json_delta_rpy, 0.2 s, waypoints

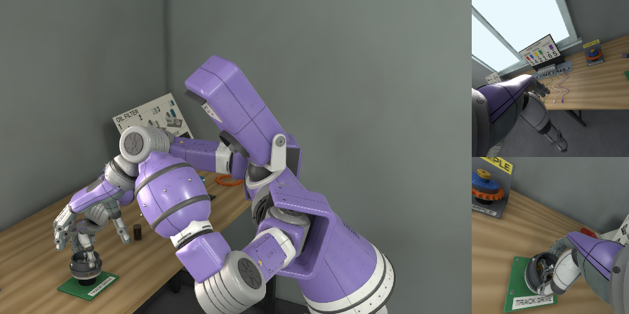R 577 -119 86, 0 0 -100, 55 -84 0, 69, tips 15 5 124, 24 88 125, 6 89 125, -10 43 55. L 463 308 380, 0 0 -100, -100 0 0, 96, tips 15 12 123, 21 -106 124, 4 -106 125, -13 -107 122. Base. Camera 267 1314 933, -7 -93 -36, -100 7 1

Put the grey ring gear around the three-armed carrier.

{"right": {"position": {"x": -0.1, "y": -0.1, "z": -2.4}, "rotation": {"roll": 0.0, "pitch": 0.0, "yaw": 1.7}, "grip": 0.56, "thumb": {"thumb_x": 1.8, "thumb_y": 30.5, "thumb_z": -4.0}, "index": {"index_x": -1.2, "index_y": -16.1, "index_z": -0.9}, "middle": {"middle_x": 0.1, "middle_y": -14.2, "middle_z": -2.0}, "ring": {"ring_x": 0.0, "ring_y": -0.4, "ring_z": 0.7}}, "left": {"position": {"x": 0.4, "y": 0.0, "z": -0.2}}, "base": {"forward": 0.0, "left": -0.1, "turn_left": 0.0}}
